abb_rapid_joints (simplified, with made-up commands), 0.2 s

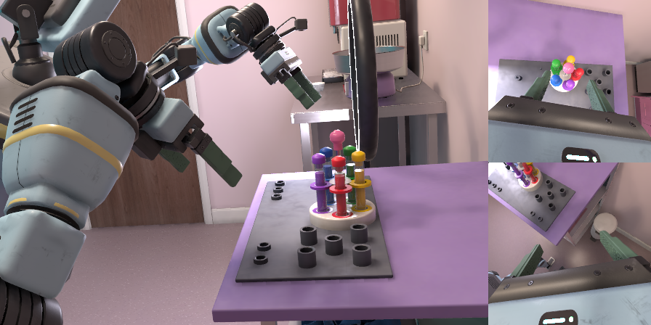R joints 98 44 -33 131 -91 99 27, 428 -154 278, 39 47 -79, 77 -64 0, 110. L joints 151 69 -102 114 -93 74 40, 536 338 278, 59 -8 -80, -13 -99 1, 70. Torso joints 404. Camera 641 -867 482, -21 94 -26, 98 19 -11
T_ROB_R: MoveAbsJ [98.3,44.4,-32.6,130.6,-91.1,98.9,27.3], v10, fine, tool0;
T_ROB_R: g_MoveTo 110.0;
T_ROB_L: MoveAbsJ [151.5,68.8,-102.0,114.4,-93.0,74.4,39.9], v10, fine, tool0;
T_ROB_L: g_MoveTo 69.6;
Set_torso [403.8];

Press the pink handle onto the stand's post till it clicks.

T_ROB_R: MoveAbsJ [98.2,44.4,-32.6,130.6,-91.2,98.9,27.3], v10, fine, tool0;
T_ROB_L: MoveAbsJ [151.4,71.6,-98.2,117.7,-91.5,78.5,40.2], v150, fine, tool0;
